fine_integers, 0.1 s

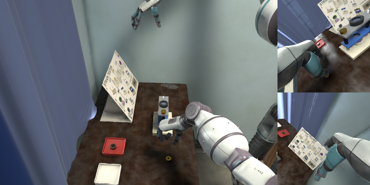R 529 -626 470, 0 0 -100, 100 0 0, 119, tips 21 -14 152, 30 130 154, 6 130 155. L 535 -62 105, 1 -2 -100, -91 42 -2, 24, tips 21 -27 153, 22 -89 154, 9 -54 93. Base. Camera 786 710 976, -12 -80 -59, -99 16 -2
52909,-62583,46968,22173,22203,39,11900,2128,-1356,15191,2995,12957,15361,573,13025,15452,53456,-6209,10487,16935,-26419,364,2414,2148,-2706,15280,2208,-8870,15440,892,-5449,9276,0,0,0

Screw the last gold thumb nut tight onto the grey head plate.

52879,-62589,46951,22179,22206,15,11900,2124,-1353,15192,2996,12954,15362,572,13022,15453,53693,-3354,7387,18567,-25406,290,2417,2132,-2706,15274,2155,-8864,15434,890,-5466,9284,7,-16,-1
